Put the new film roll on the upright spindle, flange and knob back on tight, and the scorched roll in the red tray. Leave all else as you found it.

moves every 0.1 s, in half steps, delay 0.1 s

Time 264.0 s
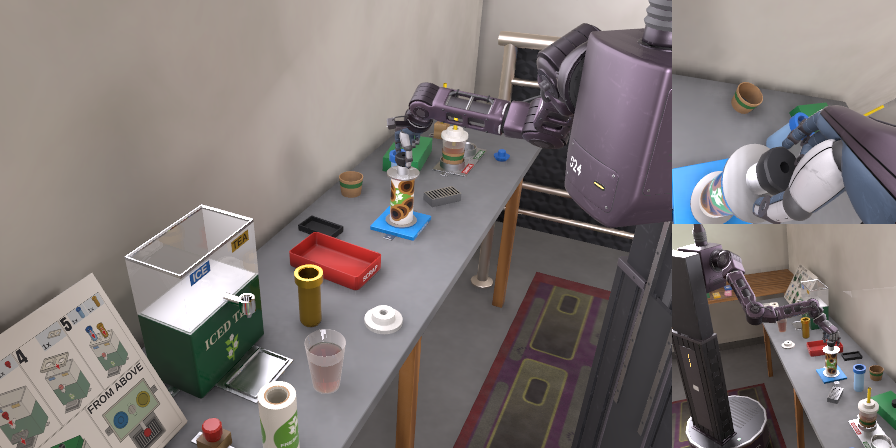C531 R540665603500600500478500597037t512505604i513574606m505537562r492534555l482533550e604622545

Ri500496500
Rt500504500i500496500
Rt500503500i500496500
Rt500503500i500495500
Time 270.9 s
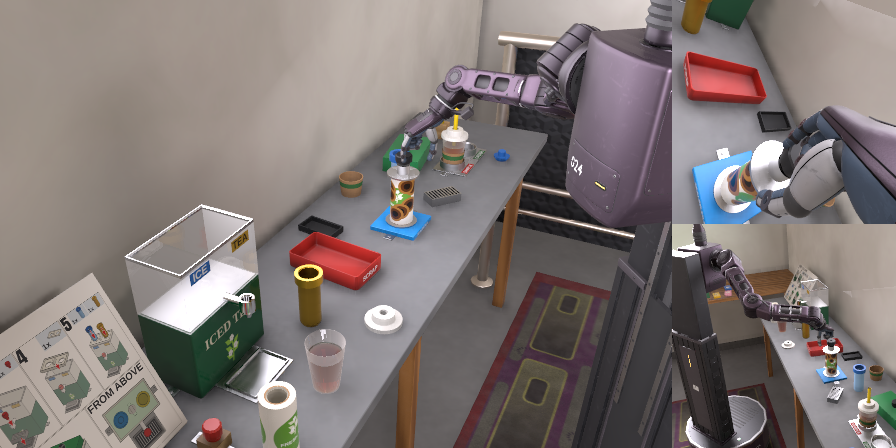C531 R549663598500600500401500488031t513512604i513575605m505537562r492534555l482532550e609609551

R510504551i499492500
R482504556i496495499
R456502537
R441500513i497504500
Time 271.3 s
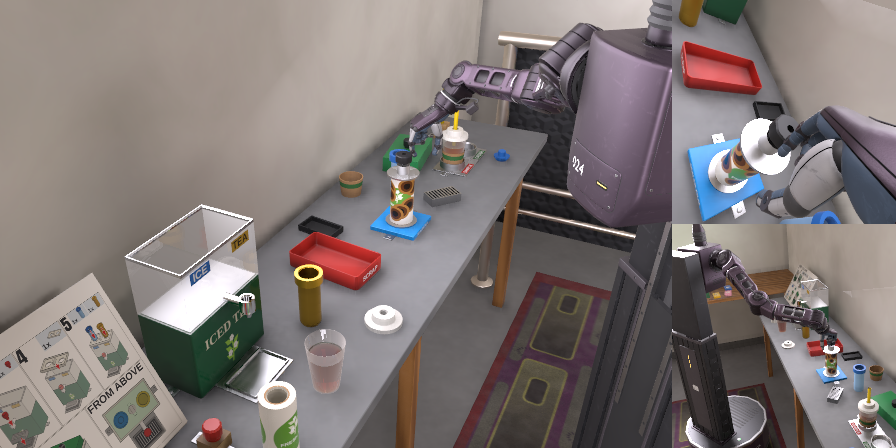C531 R551663607499600500401499488024t513511604i514560605m505537562r492534555l482532550e603607554

R446500484i498508501
R457500457i499512501e520504498
R484500438i500511501
R514498436i501504500
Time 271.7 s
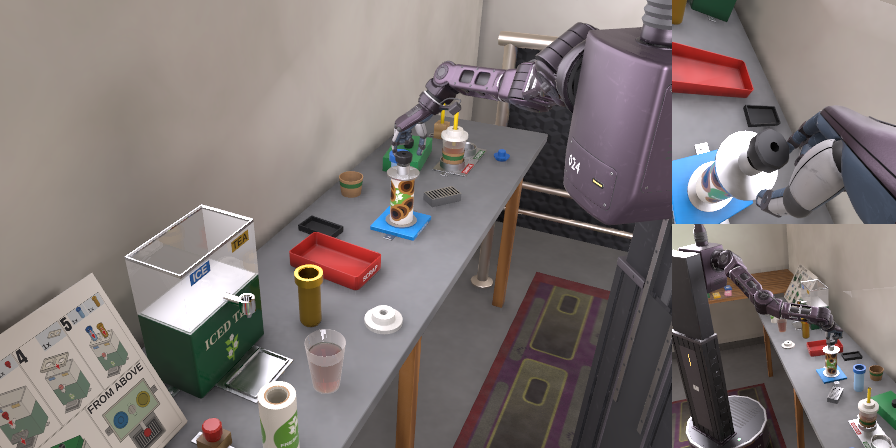C531 R542663605500600500401500489029t513512604i511570605m505537562r492534555l482532550e598607555

R539498460i502499500
R550502486i501497500
R546504516i501495500
R536502538i500492500
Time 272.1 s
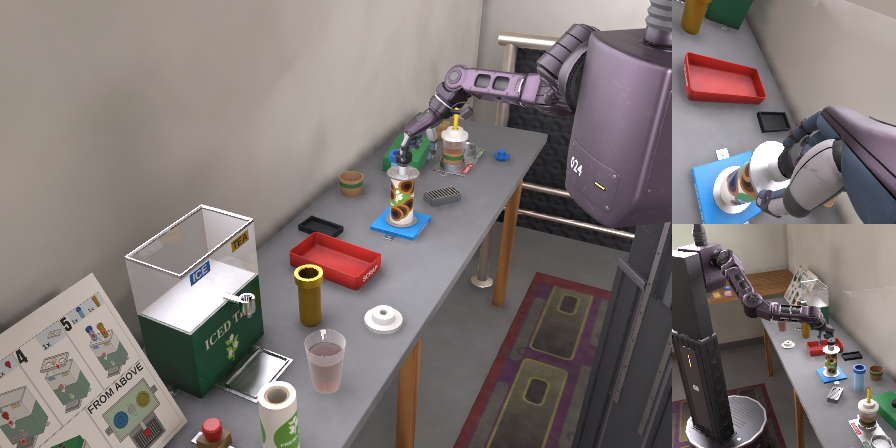C531 R549662598500600500401500488031t513512604i513575605m505537562r492534555l482532550e610609551

R510502551i499491500
R482504554i497494500
R456504537i498499500
R443502513i497504500
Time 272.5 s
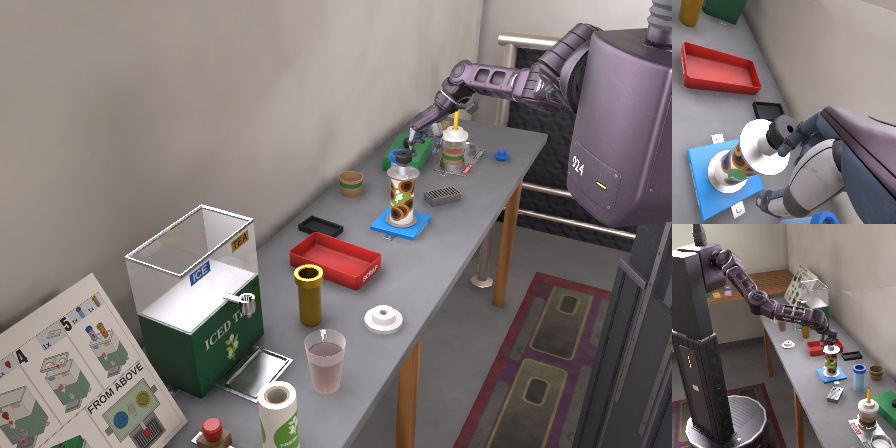C531 R551662607500600500401500488024t513512604i514560605m505537562r492534555l482532550e603607554

R446500484i497508501
R455500458i498514502
R480500441i499515501
R511500433i500506500
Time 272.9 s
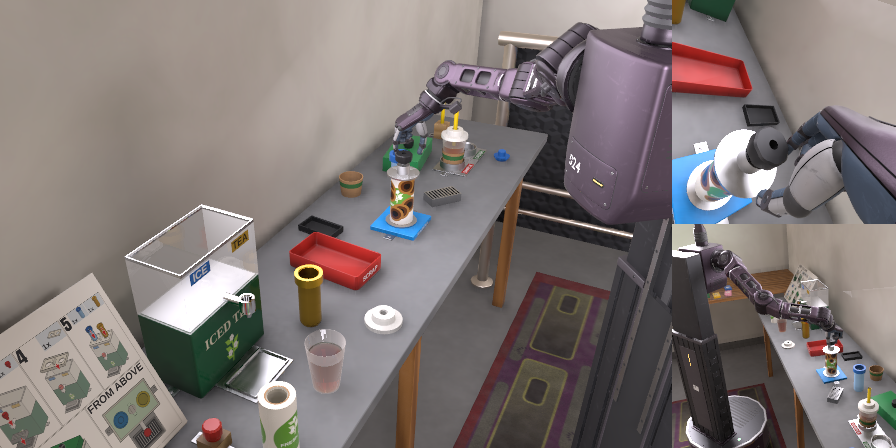C531 R542663606500600500401500489028t513512604i511569606m505537562r492534555l482532550e598607555

R538498456i501500500e560500486
R552502484i501498500
R548504517i501496500
R534504538i501494500
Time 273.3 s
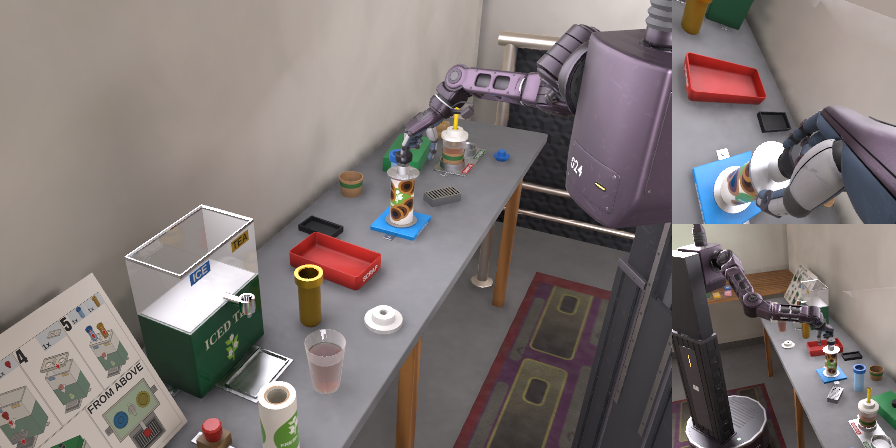C531 R549662598500600500401500488031t513512604i513575605m505537562r492534555l482532550e610608552

R508504551i499492500
R480504557i496494499
R457502539
R443502513i497504500
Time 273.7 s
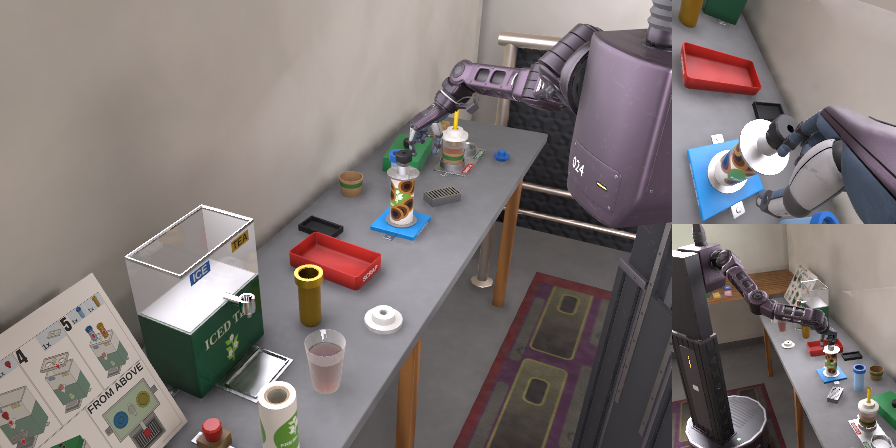C531 R551662607499600500401499488024t513511604i514561605m505537562r492534555l482532550e603607554

R446502484i498508501
R455502458i499512501
R469506453i500510500
R479508467i501502500
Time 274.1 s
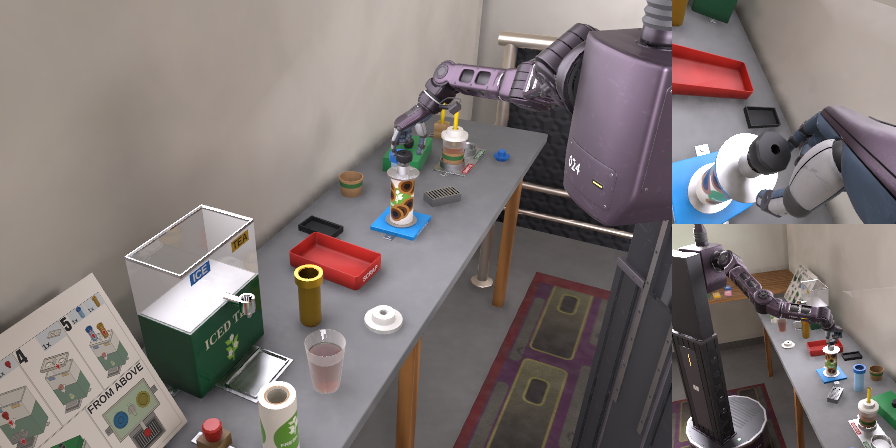C531 R542663605500600500401500489029t513512604i511571605m505537562r492534555l482532550e598607555

R486508489i501499500
Ri501497500
hold
Rt500502500i501497500
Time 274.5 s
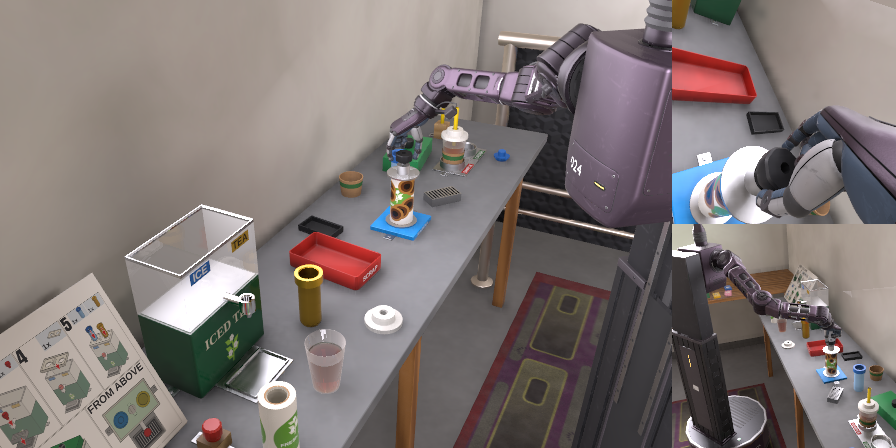C531 R540664603500600500401500488028t513512604i512569605m505537562r492534555l482532550e599608554

Rt499505500i500495500
Rt500505500i500495500
Rt500504500i500495500
Rt500499500i500496500
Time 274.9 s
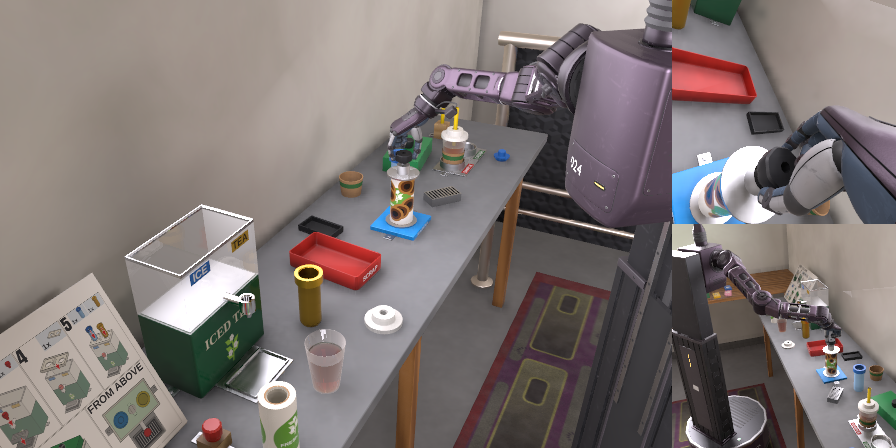C531 R540664602500600500401500488023t513514604i513564605m505537562r492534555l482532550e599608554

Rt500502500i500498500
Rt501507499i501494499m500500499r500500499
Rt501513498i501491499m500500497r500500497l501500498
Rt501513498i501490499
R500498498t501513498i501489498m500500497l501500498
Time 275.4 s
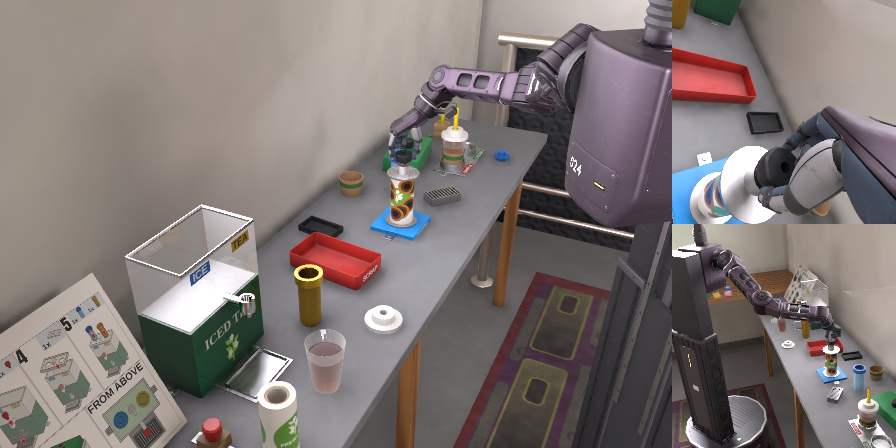C531 R540664603500600500401500488022t513515604i513562605m505537561r492534554l482532549e599608554

R500496498i501488498m500500497r500500498l500500498
R498496498t500512498r500500498l500500498
Rm500500497r500500498l500500498
hold
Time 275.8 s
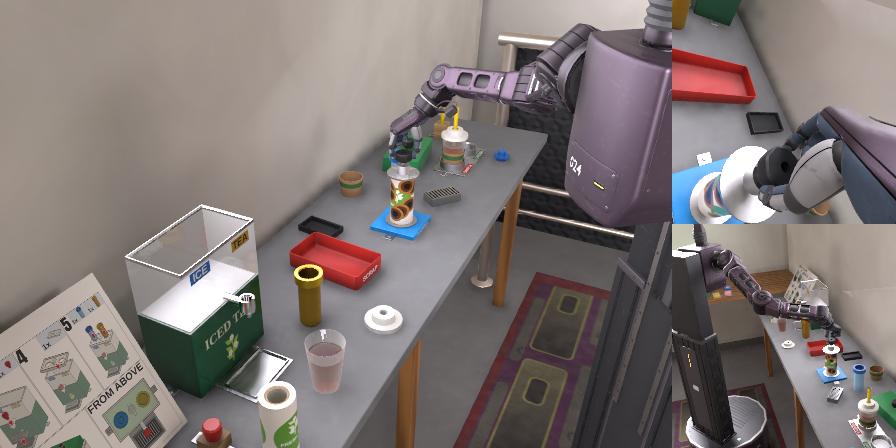C531 R540663603500600500401500488021t513516604i513562605m505537557r492534551l482533546e599608554

Rm500500498r500500498l500501498
Rm500500498r500500498
R499494496
R496480491500502500500
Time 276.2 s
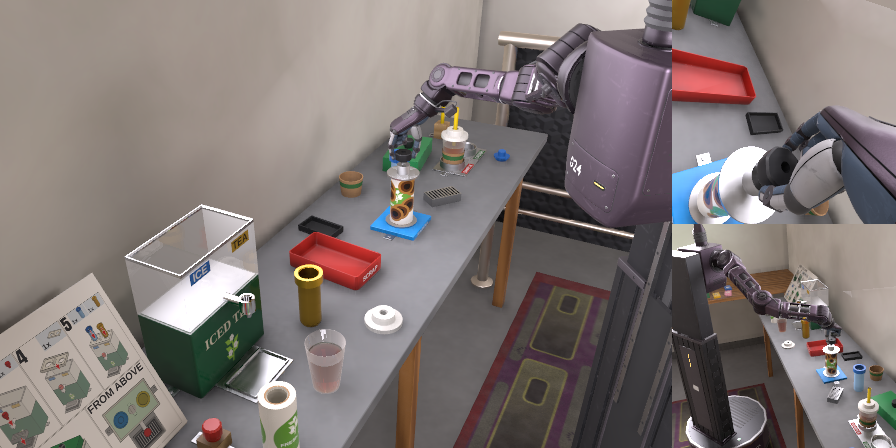C531 R540663603500600500401500488021t513516604i513562605m505537554r492533549l482533544e599608554

R490472478500506500500m500501499r500501499l500501499
R476486452500518498500
R466510427500528500500e548504487
R459534412500532500500
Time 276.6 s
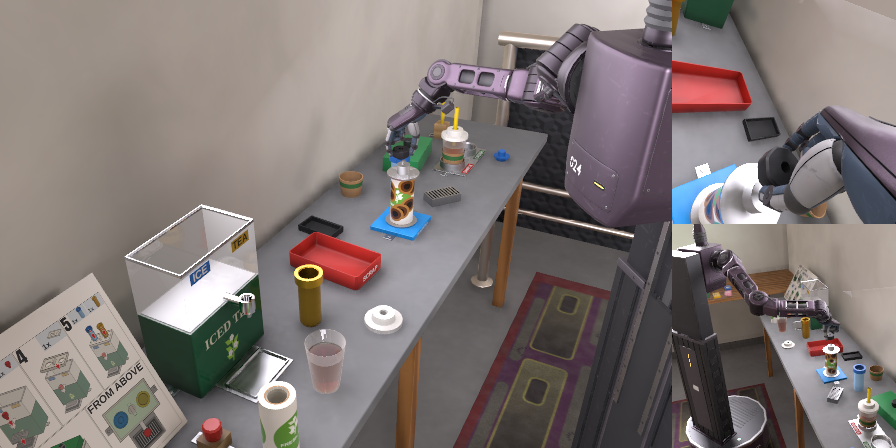C531 R537659597501600500400501496021t513516604i513562605m505538553r492534548l482534543e604607554

R456550411500532500500r500501499l500501500
R460568420500534500500
R465582433500536502500
R476596450498536502500
